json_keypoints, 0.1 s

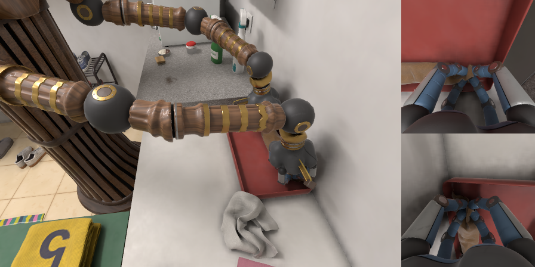R 984 -42 845, 23 11 -97, -92 36 -18, 11, tips 0 -16 175, 14 0 174, 0 15 174, -14 -1 174. L 875 183 844, 24 11 -97, -92 35 -19, 12, tips 0 17 175, 14 1 174, -1 -15 174, -14 0 174. Base. Camera 834 -444 1419, -26 62 -74, 94 33 -5
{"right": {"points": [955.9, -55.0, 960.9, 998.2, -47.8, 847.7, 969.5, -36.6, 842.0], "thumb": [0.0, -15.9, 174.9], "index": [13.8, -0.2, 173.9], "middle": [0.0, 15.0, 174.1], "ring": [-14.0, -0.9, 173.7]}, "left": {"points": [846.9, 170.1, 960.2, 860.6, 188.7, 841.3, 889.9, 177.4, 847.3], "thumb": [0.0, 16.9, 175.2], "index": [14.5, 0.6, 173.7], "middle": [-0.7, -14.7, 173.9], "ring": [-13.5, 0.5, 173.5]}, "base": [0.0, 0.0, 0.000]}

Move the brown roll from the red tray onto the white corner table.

{"right": {"points": [955.9, -54.8, 960.7, 993.1, -45.6, 846.5, 974.8, -38.5, 842.9], "thumb": [0.0, -14.6, 174.6], "index": [9.9, -0.2, 172.0], "middle": [0.1, 10.6, 172.4], "ring": [-9.9, 0.0, 171.8]}, "left": {"points": [847.0, 170.1, 959.7, 866.3, 186.6, 842.0, 884.6, 179.5, 845.7], "thumb": [0.0, 13.8, 174.1], "index": [10.4, -0.4, 172.8], "middle": [0.2, -9.7, 172.5], "ring": [-9.2, 0.4, 171.9]}}
